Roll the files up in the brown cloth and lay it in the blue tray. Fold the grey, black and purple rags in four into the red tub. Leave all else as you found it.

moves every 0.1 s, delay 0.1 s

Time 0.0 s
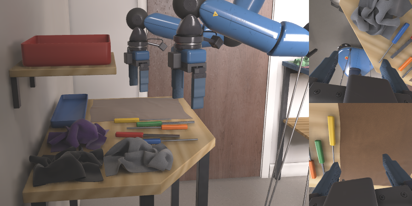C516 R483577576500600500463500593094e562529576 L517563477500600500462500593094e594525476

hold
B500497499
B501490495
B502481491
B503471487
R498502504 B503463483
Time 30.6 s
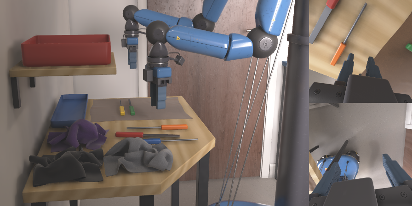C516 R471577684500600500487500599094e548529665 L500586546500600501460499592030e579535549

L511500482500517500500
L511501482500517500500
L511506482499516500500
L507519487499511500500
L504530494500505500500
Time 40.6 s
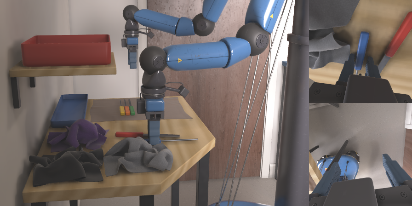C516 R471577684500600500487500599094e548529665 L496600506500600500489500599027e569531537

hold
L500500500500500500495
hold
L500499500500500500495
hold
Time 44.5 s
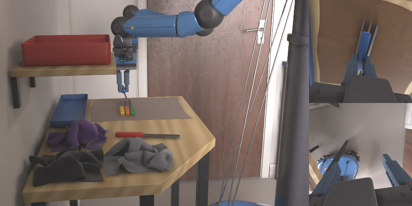C516 R471577684500600500487500599094e548529665 L467587600500600500599500515015e540513571

L499521501
L500511499
L500502499500500501510
L501500500500500501509
hold
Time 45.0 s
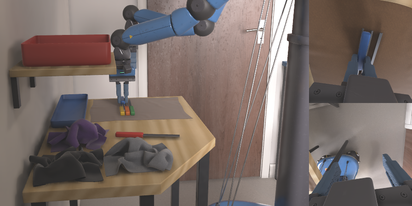C516 R471577684500600500487500599094e548529665 L467596601500600500599500513015e536507574

hold
hold
hold
hold
hold
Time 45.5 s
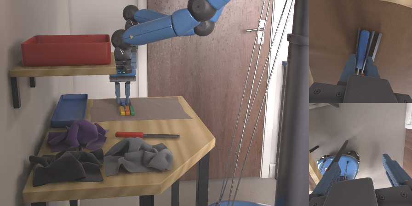C516 R471577684500600500487500599094e548529665 L467597601500600500599500513024e536508574

L500491500
L500482499
L502476493500497500500
L504474485500493499506
L505482476500489499500
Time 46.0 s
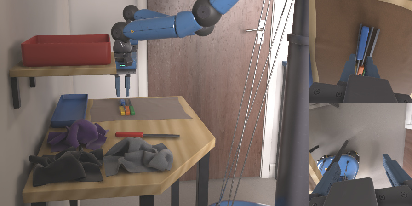C516 R471577684500600500487500599094e548529665 L467588599500600500599500516024e540512572

L507493468500485500500
L508500464500483500500
L507501464500483500500
L507500465500483500500
L507500465500483500500
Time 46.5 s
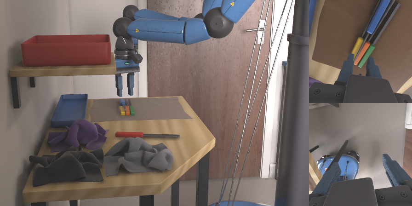C516 R471577684500600500487500599094e548529665 L471585581500600500590500544030e548521562

L507500465500484499500
L507500465500484499500
L508500465499483500500
L507500465499483500500
L507500465500484500500
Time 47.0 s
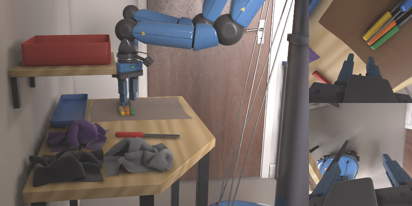C516 R471577684500600500487500599094e548529665 L475585562500600500571500571030e554525554

L507500465500484500500
L507500465500483500500
L507499465500483500500
L508500465499483500500
L507500465499484500500
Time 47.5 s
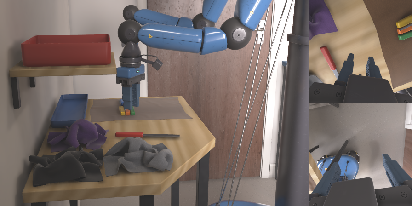C516 R471577684500600500487500599094e548529665 L479585542500600501544499590030e559528547

L507500465500484500500
L507501465500483500500
L507504466500484499500
L506508469500485499500
L504520479499490500500
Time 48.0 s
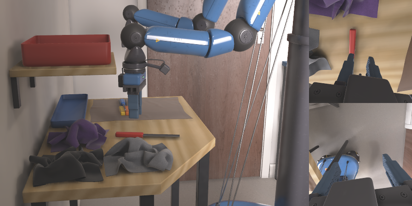C516 R471577684500600500487500599094e548529665 L483587523500600501514499599030e561528541

L502530491499496500500
L501528498
L500519500
L500510500500500501500
hold
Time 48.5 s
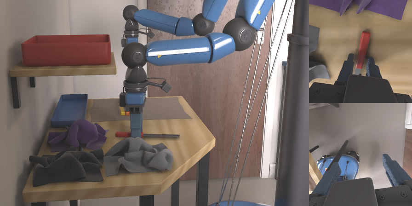C516 R471577684500600500487500599094e548529665 L483599518500600500507500600030e560528539

hold
L500499500500500500495
hold
hold
L500500500500500500495
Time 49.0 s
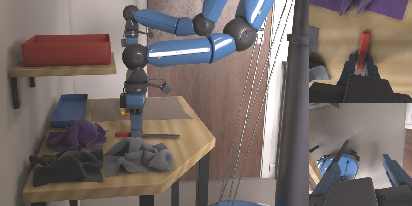C516 R471577684500600500487500599094e548529665 L483599518500600500507500600025e560528539

hold
L500500500500500500495
hold
L500499500500500500495
hold
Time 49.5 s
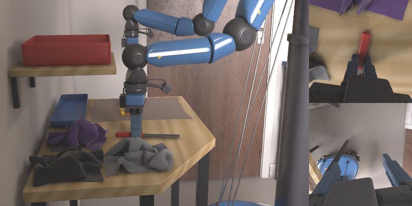C516 R471577684500600500487500599094e548529665 L483600518500600500507500600016e560528539

hold
L501500501
hold
hold
hold
L500491499
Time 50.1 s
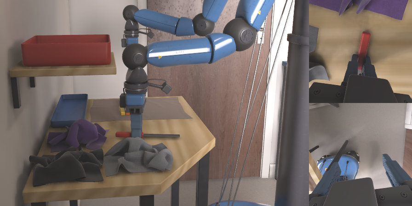C516 R471577684500600500487500599094e548529665 L484600519500600500507500600015e560528539

L500482500
L500473502500501500500
L499468505500502500500
L498474516500507500500
L496485527500513500500
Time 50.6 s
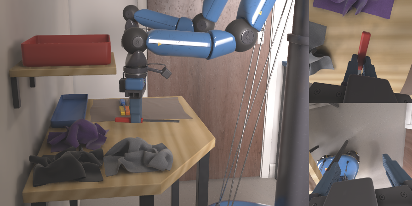C516 R471577684500600500487500599094e548529665 L483587520499600500510500599015e561528539

L495493534500516500500
L495498536500517500500
L496500536500517499500
L496500535500516500500
L495500535501516500500
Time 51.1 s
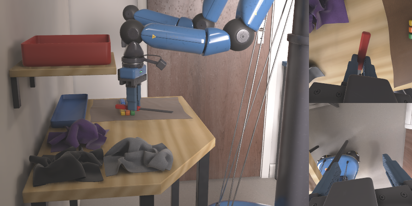C516 R471577684500600500487500599094e548529665 L480584539500600500540500592015e560528545

L495500535501517500500
L495499536500517500500
L495499536500517500500
L495499535500517500500
L495499535501516500500
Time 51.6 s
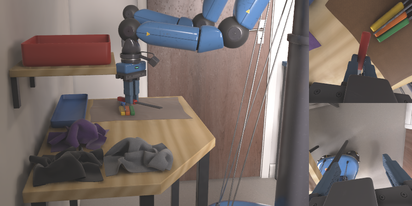C516 R471577684500600500487500599094e548529665 L478584559500600500568500574015e558527552

L495499535501516500500
L495499535500517501500
L495500535500517501500
L495500536500516500500
L495499536500516500500
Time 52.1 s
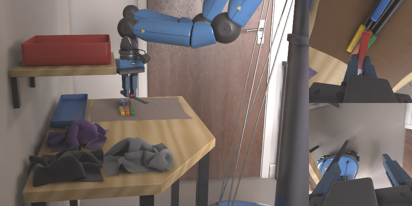C516 R471577684500600500487500599094e548529665 L475585579500600500588500548015e553524559

L495499535501517500500
L495500535501517500500
L495503534500516500500
L496513527500513500500
L498523518501509500500
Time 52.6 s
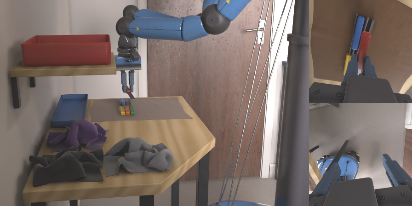C516 R471577684500600500487500599094e548529665 L472586598500600500598500519015e546518569

L499524509
L500518503500501501500
L500510500
L500503499500500500510
L501500499500500500509
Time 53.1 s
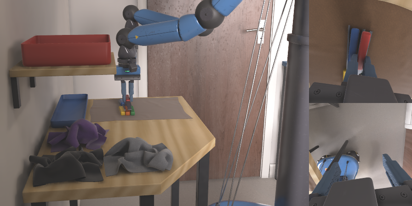C516 R471577684500600500487500599094e548529665 L471595602500600500599500513015e542514572

hold
hold
hold
hold
hold
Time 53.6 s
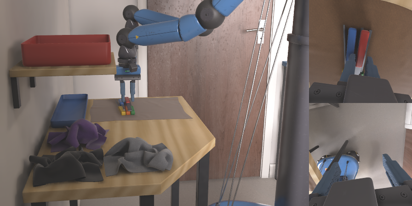C516 R471577684500600500487500599094e548529665 L471595602500600500599500513024e543514572

L500501500
hold
hold
R498499494500496500496 L500494500
R495498487500492500488 L500486499
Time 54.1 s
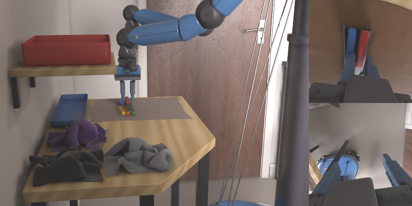C516 R471577684500600500486500599094e548529665 L472595602500600500599500513024e542514572

R492496480500488500500 L498478497
R490495475500485500480 L497474493
R489494473500484500500 L494474487
R489494473500483500489 L491477482500500500503
R489495473500483500500 L488482478
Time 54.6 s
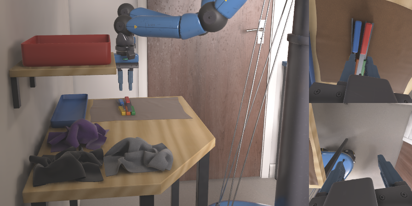C516 R466575671500600500460500592068e545528661 L469582598499600500599501513024e544516570

R490495473500484500492 L487485477500500499504
R489495474500484500500 L487485476
R489495474499483500492 L487485476
R490495473499483500500 L486486476
R489494473500483500492 L485487476
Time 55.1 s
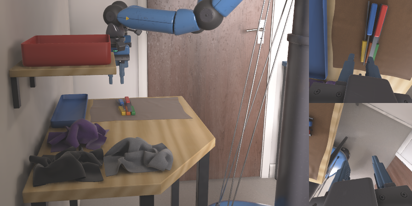C516 R460572656500600500433500574050e540525657 L462574584500600500599500513028e540514565

R489494473500483500500 L483488477
R489494473500484500492 L481490478
R489495473500484500500 L478491479
R489495473499483500496 L478493481
R489496474499483500500 L482494485
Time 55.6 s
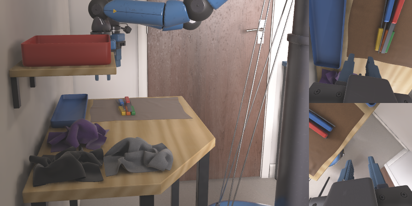C516 R454569641501600500413500549030e533521651 L451568572500600500599500513028e531507560

R489496474500484501500 L487496489
R489496474500484501500 L493497495
R489498475500483500500
R488498475500483500500
R488498474500484500500 L501500500
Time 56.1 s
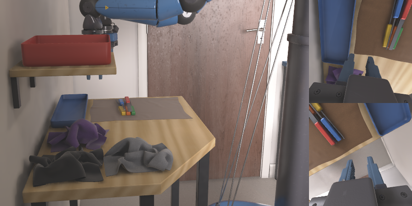C516 R447568627500600500402500518030e526515644 L446567568500600500599500513028e525500558

R488498474499483500500
R489498475499484500500
R491498480500487501500
R493499486500491501500
R497499493500495500500
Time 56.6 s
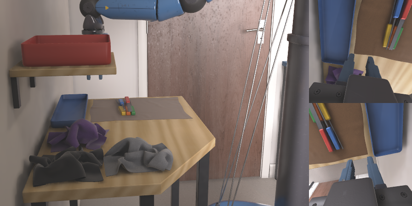C516 R441567614500600500401500490030e519507637 L446567568500600500599500513028e525500558

hold
hold
hold
hold
hold
R501500501
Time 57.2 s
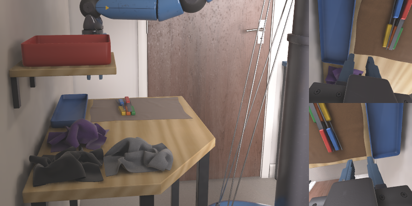C516 R441567613500600500401500487030e517505636 L447567568500600500599500513028e526500558

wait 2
R500499500
hold
R500501500 L500501500
R500507500e500508500 L500507500e501509500
R500515500e500517500 L500515500e501518500
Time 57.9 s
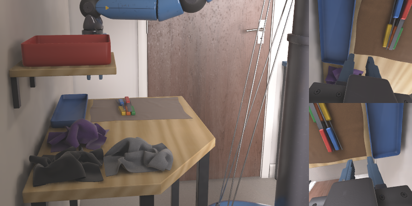C516 R441567613500600500401500487030e517505636 L447567568500600500599500513028e525500558

R500522500e501522500 L501522500e501523500
R500526500e500522500 L500525500e500521500
R500526500e500521500 L500526500e500521500
R500522500e500521500 L500522500e500521500
R500520500e501521500 L500521500e500521500
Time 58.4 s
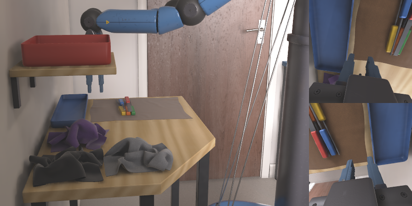C516 R441580613500600500401500487030e517516636 L447579568500600500599500513028e525511558

R501520500e501522500 L500520500e500521500
R501519500e501522500 L500519500e501522500
R500515500e501522500 L500515500e502523500
R500508500e500514500 L500508500e501515500
Le501504500
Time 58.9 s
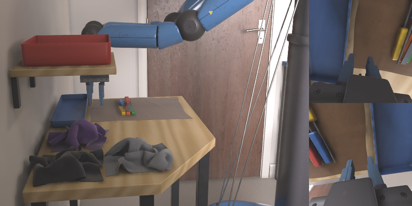C516 R441590613500600500401500487030e518528636 L447590568500600500599500513028e526524558

hold
hold
hold
R500502500500500500503 L500502500500500500504
R501510500 L501510500
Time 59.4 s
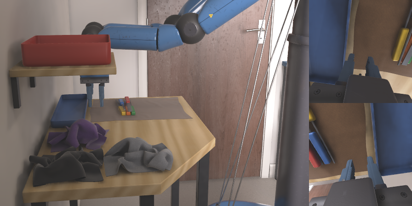C516 R441591613500600500401500487030e518529636 L447591568500600500599500513028e526525558

R502517500 L502518500
R503519499 L501519500
R502516499 L500516500
R501511500 L500511500
R500506500 L500506500
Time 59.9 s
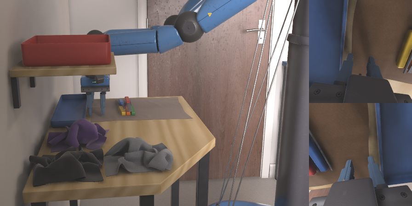C516 R442599613500600500401500487033e518530636 L447599568500600500599500513032e524523558

R500503500
R501501500500500500497 L501502500
hold
hold
hold
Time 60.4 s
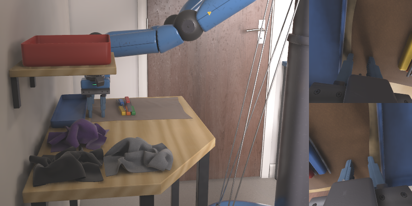C516 R442600613500600500401500487030e518529636 L447600568500600500599500513032e524522558

hold
hold
R501501501500500500495 L502502500500499500494
L503502500
R502501501500500500494 L504502500
R503501500 L504502500
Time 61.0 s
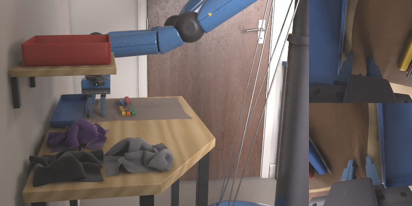C516 R442600613500600500401500487025e518530636 L447600568499600500599501514032e525524558

R503501500500500500494 L504502500500501500494
R503501501 L504502501500501500494
R503501501500500499495 L504502501500500499494
R503501501 L504502500500500499494
R503501501500500500497 L504502500500500500494
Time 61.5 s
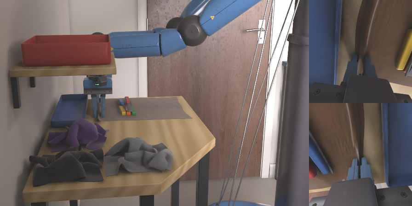C516 R444600613500600500401500487007e520532636 L449600568500600500599500513016e527526558

R503501500 L504502500500500500495
R502501500 L503502500500500499497
L502502500
R500501500500500500497 L501502500500500500497
hold
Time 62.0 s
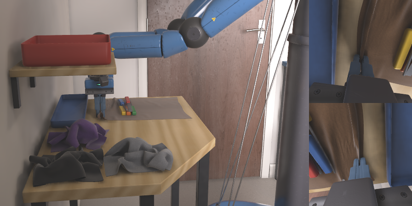C516 R445600613500600500401500487002e521533637 L450600569500600500599500513007e528528558

L501502500500500500497
R500501500500500500504
L501501500
R501497500 L502498500500500500504
R502493501500500502500 L503494500500500502500
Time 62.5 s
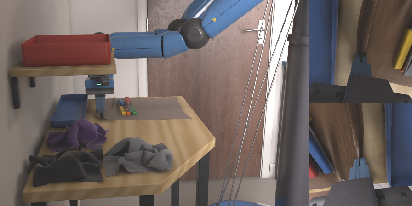C516 R445600613499600500401499487002e521534637 L450600569499600500599501513002e529529558

R503487501499500504500 L505487500499500504500
R505482501499500505500 L507483501499500505500
R508482501500501506500 L509483501499500506500
R510485501500501507500 L510484501499500507500
R511486501499500508500 L511486501499500507500
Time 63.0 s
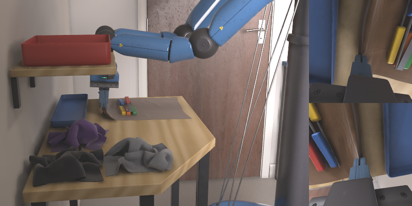C516 R447593614492600499401492487002e528540638 L453594569492600499599508513002e537537558

R513487502499499508500 L513488502499500508500
R514490502499500509500 L514490502499500509500
R515492502499500509500 L515491502498500509500
R516494502499500509500 L516493502498500509500
R516495502499500509500 L517495502499500509500
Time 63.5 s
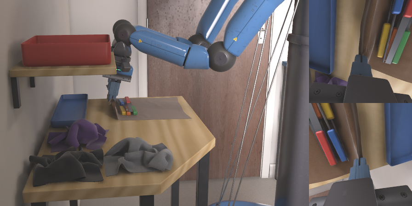C516 R455587614476597497404475488002e542550642 L460587570476597497596525513002e552548557

R517497502499500509500 L517497502499500509500
R517498502499500509500 L516498502499500509500
R516501502499500509500 L516501502499500509500
R516504502498500510500 L517504502498500509500
R516505502498500510500 L516505502498500510500
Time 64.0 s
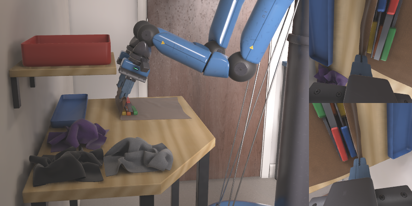C516 R464585616459591495410459488002e559557646 L470586571459591495590541512002e568555556

R516505502499500510500 L516505502499500510500
R515507502499500509500 L515507502499500510500
R514509502499500509500 L514509501499500509500
R513510501499500509500 L513510502499500509500
R512510502499500509500 L512510502499500509500
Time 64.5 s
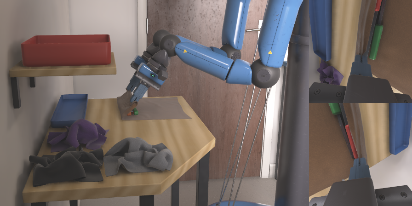C516 R473589617443582493419443490002e577560653 L478589572443582493581558511002e586560553

R510509502499500508500 L510509501499500508500
R507506501499500506500 L508506501499500505500
R504503500 L504503500
L500501500500500501500
hold
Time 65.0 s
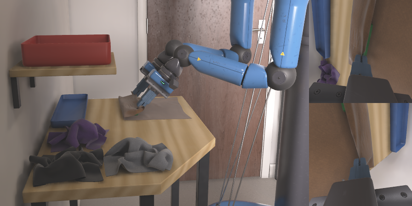C516 R477593617433574491427433491002e587560658 L483593573434574491574567510002e596560550

hold
hold
hold
R500500500500500500516 L501500500500500500516
R500500500
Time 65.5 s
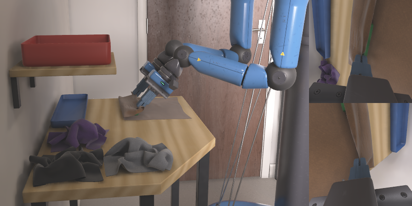C516 R477593617434574491426433491002e587560658 L483593573433574491573567510002e596560549

hold
hold
hold
hold
R501500500500500500516 L501500500500500500516
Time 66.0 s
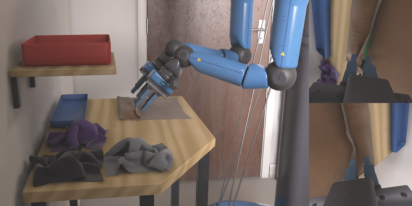C516 R477593617434574491426433491018e587560658 L483593573433574491573567510018e596560549

hold
hold
hold
R501500501 L501499500
R502500501 L502499500
R504500500500500499500 L504500501500500499500
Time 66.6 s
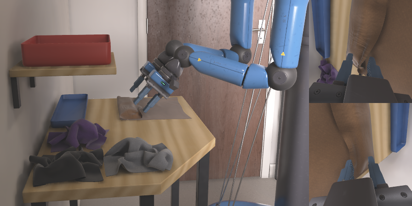C516 R478593617434574491426433491034e587560658 L483593573433574491573567510034e597560549

R507500500501500497500 L507501501500500497500
R510501501501500496500 L510501501501500495500
R513501502501500494500 L512501502501500494500
R514502502501500492500 L514502502501500493500
R513501501501500490500 L514502502501500491500
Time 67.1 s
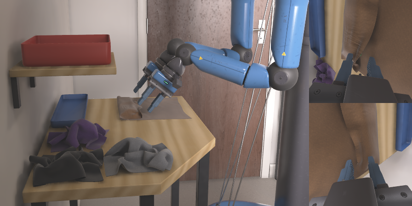C516 R482594618439578492422438490034e589560659 L488594573439579492578562510034e597561549

R512499501501500489500 L512499502501500488500
R510495502502500487500 L510495501502500487500
R506491501502500486516 L506491500502500487516
R501487500501500487500 L501486500502500486500
R495484500502500487536 L494484500502500486536
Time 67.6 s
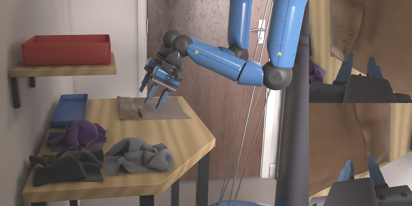C516 R488592619457590495410457488034e582560656 L494592574457590495589544512034e592560551

R488484498502500486500 L488484499501500486500
R481486497502500485540 L482487498501500486540
R477490497502500485530 L477490497502500485536
R481494498501500488500 L481494497502500488500
R491497499 L491497498
